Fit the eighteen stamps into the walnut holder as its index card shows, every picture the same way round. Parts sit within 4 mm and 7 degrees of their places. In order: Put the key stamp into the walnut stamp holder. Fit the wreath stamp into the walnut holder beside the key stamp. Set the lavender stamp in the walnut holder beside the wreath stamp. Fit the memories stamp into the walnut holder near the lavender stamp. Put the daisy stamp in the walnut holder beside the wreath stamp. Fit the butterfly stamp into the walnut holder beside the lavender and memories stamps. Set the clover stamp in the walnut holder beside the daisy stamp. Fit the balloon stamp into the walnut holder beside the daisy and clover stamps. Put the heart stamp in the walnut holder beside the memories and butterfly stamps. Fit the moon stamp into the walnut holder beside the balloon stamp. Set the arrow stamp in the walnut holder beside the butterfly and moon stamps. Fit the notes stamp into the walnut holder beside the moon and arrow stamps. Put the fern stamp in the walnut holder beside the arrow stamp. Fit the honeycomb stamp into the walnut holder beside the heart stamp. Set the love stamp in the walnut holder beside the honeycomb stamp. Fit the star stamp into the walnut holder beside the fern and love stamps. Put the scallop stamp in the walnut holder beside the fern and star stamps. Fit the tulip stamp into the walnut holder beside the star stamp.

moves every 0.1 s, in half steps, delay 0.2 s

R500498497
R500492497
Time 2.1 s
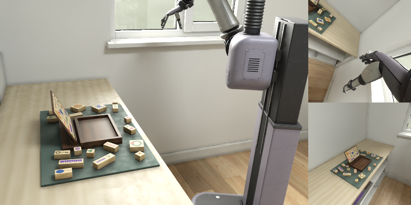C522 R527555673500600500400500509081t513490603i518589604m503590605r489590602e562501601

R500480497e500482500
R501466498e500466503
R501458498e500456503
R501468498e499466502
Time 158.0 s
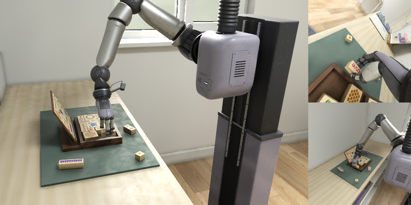C522 R462624493494599514534516407022t513522604i520556605m505556605r491535550e481515539

R495496517511424509500
R495496517511424509500
R495496517509422511500
R494496519508422512500
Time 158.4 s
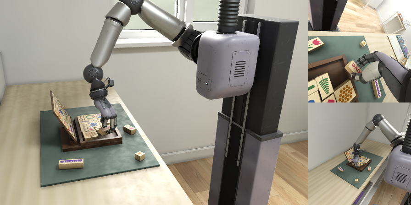C522 R461623496482597515572524435022t513522604i520556605m505556605r491535550e481515533

R496496520507424514500e510490479
R496496520504424514500e510488482
R496496520502424515500
R494498519501428514500
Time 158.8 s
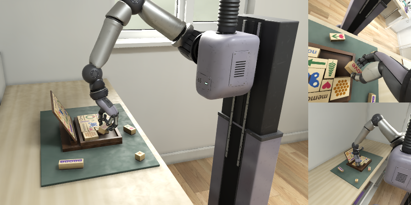C522 R459623499469595508592532477022t513522604i520556605m505556605r491535550e482515529

R495500517501436511500
R495502514499448510500
R498506509499462507500
R499508504499478504500
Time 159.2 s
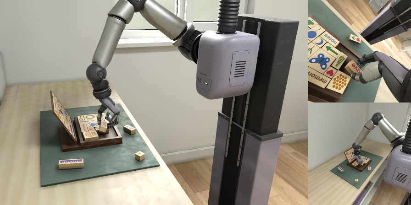C522 R457622502461592492590540517022t513522604i520556605m505556605r491535550e484513528

R500508503
R502504501500496500500
hold
hold
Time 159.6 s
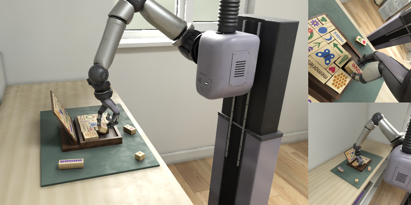C522 R457624503460591486586542529022t513522604i520556605m505556605r491535550e483513528

hold
R503500497502496501500
R503504497503494503500
R503510497503494503500
R501514498
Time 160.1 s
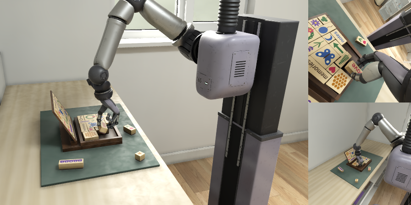C522 R457624503460591486586542530022t513522604i520556605m505556605r491535550e483513528

R500512503
R500508506
R499504504e494508513
R500504503e492508515
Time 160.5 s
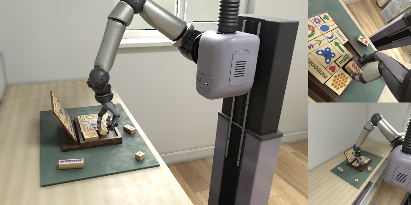C522 R457626503460591486584542533022t513522604i520556605m505556605r491535550e483514527

R500508500e492510509
R503514500
R501520498
R501520498
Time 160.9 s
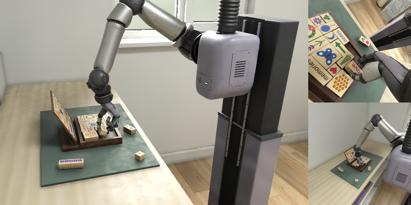C522 R456628504460591486584542533022t513522604i520556605m505556605r491535550e481516528

R494512495
R488504495
R490500494
hold
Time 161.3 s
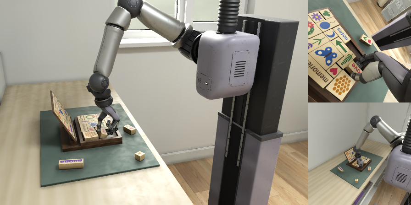C522 R456631504460591486584542533022t513522604i520556605m505556605r491535550e480518527

R503500500
R507500501
hold
hold
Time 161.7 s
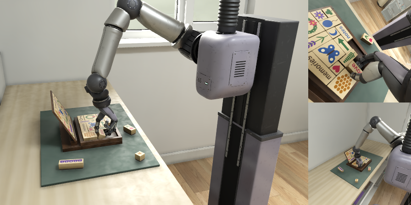C522 R455631503460591486584542533022t513522604i520556605m505556605r491535550e480519527

hold
Rt501505499i500499500m500497499r500501499
Rt500502500m500499500r500500499
Rt500499500i500501500m500501500r500499500
Rt500498500i500502500m500502500r500499501
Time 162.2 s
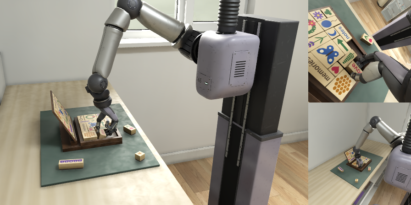C522 R455632504460591486584542533022t513522604i520557605m505556605r491535550e480519527

Rt500497500i500504500m500504500r500500501
Rt500496500i500504500m500504500
Ri500502500m500504500r500500502
Ri500501500r500500503
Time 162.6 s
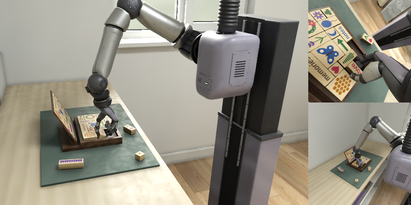C522 R455631504460591486584542533026t513520605i520559605m505558605r491534550e480519527

Rr500499503
Ri500501500r500500503
hold
R501486498r500500502
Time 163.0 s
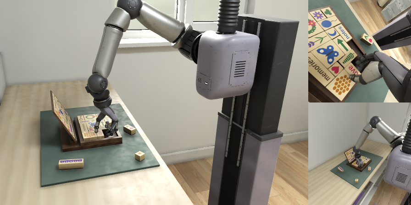C522 R455631504460591486584542533032t513517605i520561605m505562605r491534553e480519527

R504476498501502498500
R516468488501512496500
R530472475502524491500t500498500i500502500m500502500
R544480462503536487500
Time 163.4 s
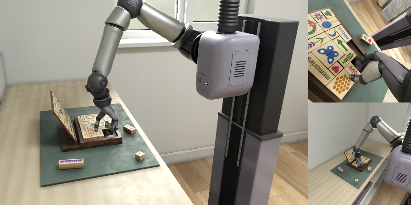C522 R455630503460591486584542533033t513517605i520562605m505562605r491534555e480518528

R555490450503546481500
R561496445503552479500
R564502445501556477500
R564504445498556477500
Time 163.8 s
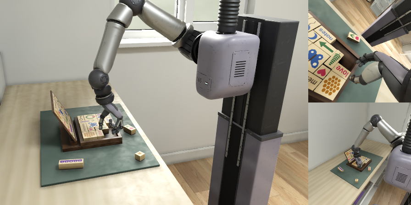C522 R462626498465594495592535516036t513515605i520564605m505564605r491534555e482516526

R564504445496556478500
R564504445493556478500
R566506446493556478500
R565506447490554478500
